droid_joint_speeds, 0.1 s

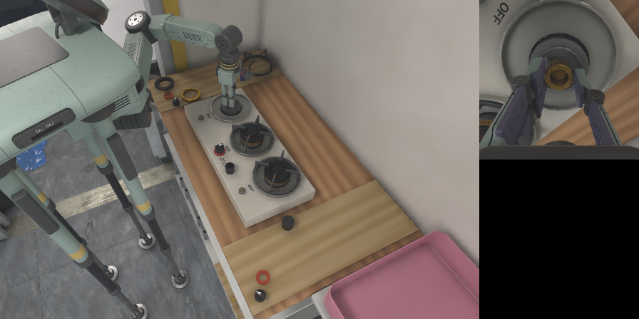R joints -53 99 73 127 72 98 -10, 579 -78 918, 0 0 -100, 92 39 0, 31. Torso joints 619. Base. Camera -59 -781 1763, 43 44 -79, 71 -70 -1

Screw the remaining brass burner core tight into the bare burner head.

[0.03, -0.08, -0.04, 0.00, 0.04, 0.08, 0.67, 0.99, 0.000, 0.000, 0.000, 0.00]
